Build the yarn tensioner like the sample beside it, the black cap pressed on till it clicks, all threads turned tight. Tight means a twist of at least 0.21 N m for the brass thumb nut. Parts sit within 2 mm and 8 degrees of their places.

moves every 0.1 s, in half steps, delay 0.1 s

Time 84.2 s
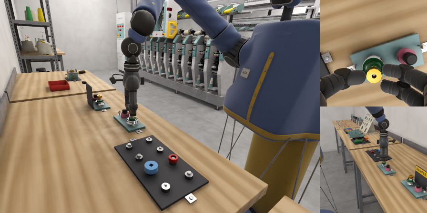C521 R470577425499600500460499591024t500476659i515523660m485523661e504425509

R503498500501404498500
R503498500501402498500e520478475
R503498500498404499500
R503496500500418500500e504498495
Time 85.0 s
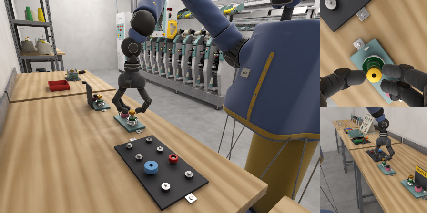C521 R470577426500600500400500510024t500476659i515523660m485523661e506421507

hold
hold
R503498500
R503498500500504500500t500505499i500495500m500494499e489512507
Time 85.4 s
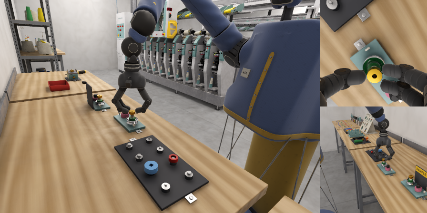C521 R470577425500600500400500510024t500476659i515523660m485523661e506421506

R503498500500514500500e477526520
R501498498500528500500t500504500e462544536
R501500498500548500500t500499500i500499500m500499500e460548535
R501500498500568500500t500505497i500495498m500495498
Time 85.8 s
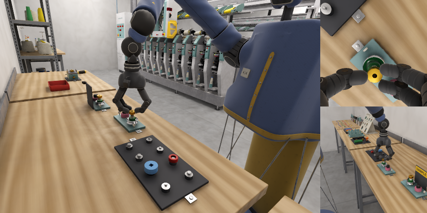C521 R470577425500600500403500525017t500479659i515519660m485519660e502426511

R501500498502584501500t500512493i500491495m500490495
R501500498502594501500t500516491i500487493m500487493
R501498498502598501500e479530517
R501498498500598500500t500517491i500486493m500485493
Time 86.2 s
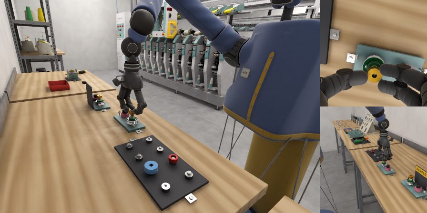C521 R470577425500600500439500579017t500479658i515519660m485518660e497433516

R501500498500598500500e481530515
R501500498500598503500
R503500500502598501500
R503500500500596500500e481532515
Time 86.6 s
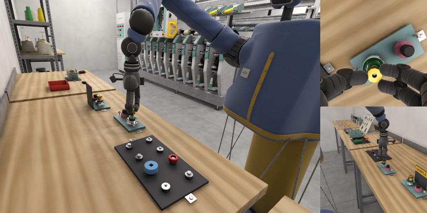C521 R470577425500600500519500598016t500479658i515519660m485518661e492440521

R503500500500598500500
R503500500502598501500t500516491m500486492e483530512
R503500500502596501500
R503500500499596502500e485528513
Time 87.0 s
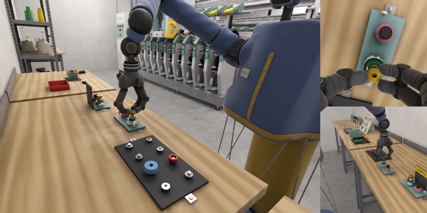C521 R470577425500600501580500559016t500479658i515519660m485518661e489446523

R504500501499596502500t500515492i500487493m500487493
R504500501500594500500
R504500501500594500500e487528507
R504500501500594500500
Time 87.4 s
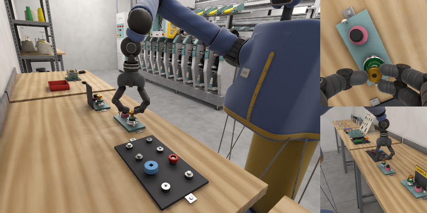C521 R470577425499600500600501490016t500479658i515518660m485518661e487451526

R504500501500594500500
R506500499500592500500e489526504
R506500499502594501500
R506500499502594501500
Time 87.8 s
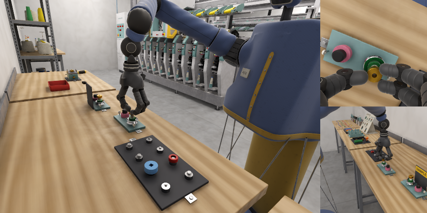C521 R470577426499600500569501427016t500479659i515518660m485518661e484456528

R506500499500594500500e488526506
R506500499500592500500
R504500498500592500500e491524505
R504500498500594500500
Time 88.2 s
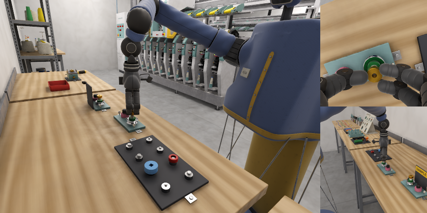C521 R470577426500600500513500401016t500479659i515519660m485518661e483460529

R504500498500594500500
R505500496500592500500e492522501
R505500496502594501500
R505500496502590501500e493516502
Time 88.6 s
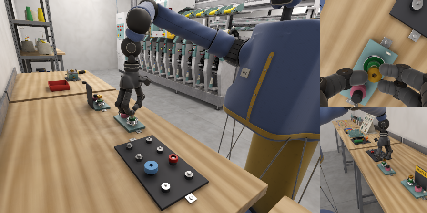C521 R470577426500600500436500423016t500479659i515519660m485518661e481466530

R504500498500576500500e504490498
R504500498500558500500e513466493
R504500498500532500500
R502500497500510500500e502492497
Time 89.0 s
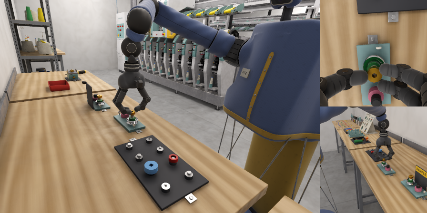C521 R470577426500600500409500458016t500480658i515519660m485518661e482462529

hold
hold
R501498498500500500500
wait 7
R503498500500498500500t500513493m500488493
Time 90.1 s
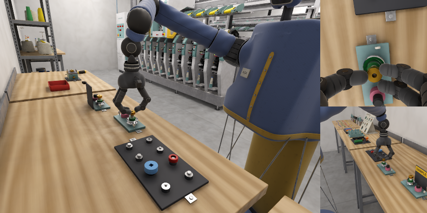C521 R470577426500600500409500458016t500479659i515519660m485518661e483461529

R504498498500490500500t500507497i500494497m500494497
R502500497502478501500t500499500i500499500m500500501
R502500497502458501500t500498500i500502500m500502500
R504500498500438500500t500497500i500503500m500503500e504490498
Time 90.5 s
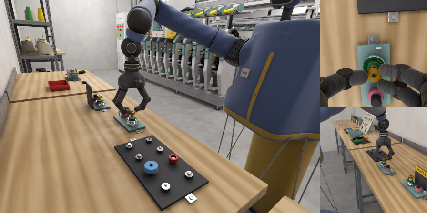C521 R470577426499600500415500447017t500479658i515518660m485518661e483460528

R503500500500420500500t500496500i500505500m500504500
R501498498500408500500t500498500e508482496
R501498498501406498500i500502500m500503500
R503496500501404498500e508480493
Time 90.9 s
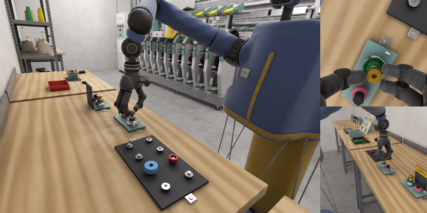C521 R470577426499600500462500407025t500475658i515523660m485522661e485455527

R503498500500404500500m500501499
R501498498500404500500e509480495
R501498498500404500500
R501496498500406500500e511478493
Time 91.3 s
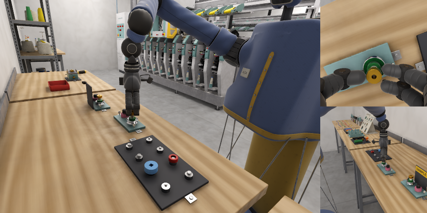C521 R470577426499600500527500404025t500475658i515523661m485523660e487451526

R501496498500404500500
R502496497500404500500e511478489
R504498498501406498500
R503498500501404498500e513478487
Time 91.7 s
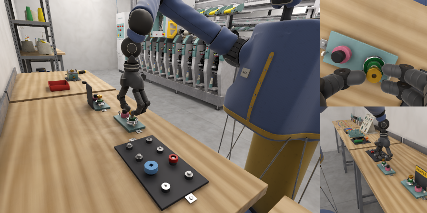C521 R470577425499600500589501454025t500475658i515523661m485523660e490445523

R501498498500404500500
R502496497500404500500e513478487
R504496498500404500500
R504498498500404500500e514476485
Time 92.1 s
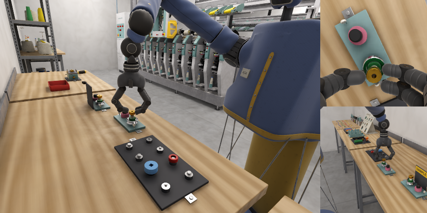C521 R470577425500600500598500517025t500475658i515523661m485523660e493440520

R501498498500404500500
R502496497500406500500e515478484
R504498498500406500500
R503496500500404500500e515476484
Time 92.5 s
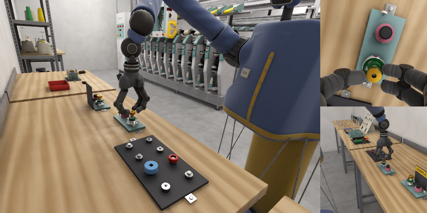C521 R470577425499600500554500584025t500475658i515523661m485523660e497433516

R503498500498402499500
R503498500500406500500e516478479
R503498500500406500500
R502496497500404500500e518478476
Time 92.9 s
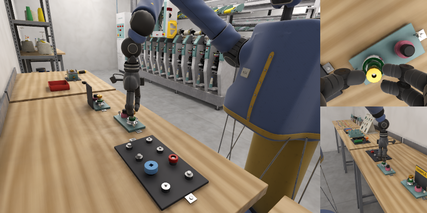C521 R470577425499600500483500599025t500475658i515523661m485523660e501427512

R503496500500404500500
R503496500501404498500e520478475
R503498500501404498500
R503498500500404500500e521480473
